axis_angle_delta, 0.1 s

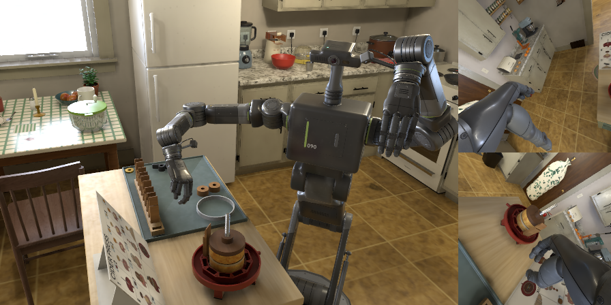R 468 -405 202, 24 -10 -97, 45 89 2, 22, tips 15 28 125, 23 66 126, 6 65 125, -10 40 66, -22 39 60. L 531 214 590, 0 0 -100, -100 0 0, 96, tips 15 12 123, 21 -106 124, 4 -106 125, -13 -107 122, -28 -104 102. Base. Camera 1484 210 999, -82 -35 -46, -40 91 3

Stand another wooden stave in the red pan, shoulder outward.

right position: -1.4 -5.7 -1.7; rotation: -0.06 -0.01 -1.00 7.5; gripper: 2.2; thumb: 0.0 0.0 0.0; middle: 0.0 0.1 0.0; ring: 0.0 0.0 0.0; little: 0.1 0.0 0.0
left position: -0.1 0.0 0.0; rotation: -0.98 -0.18 0.05 0.1
base: 0.0 0.0 0.0
